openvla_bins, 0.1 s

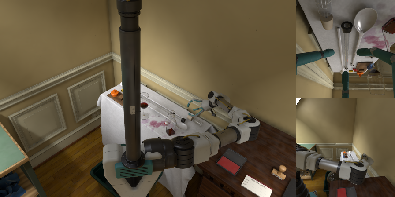R 312 83 1692, -53 24 82, -84 -2 -54, 54, tips 0 -34 199, 29 16 199, -29 16 199. Base. Camera 1992, 2 -77 -64

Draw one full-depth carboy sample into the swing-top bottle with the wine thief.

127 137 136 128 128 128 79 128 128 128 128 128 128 128 128 128 128 128 128
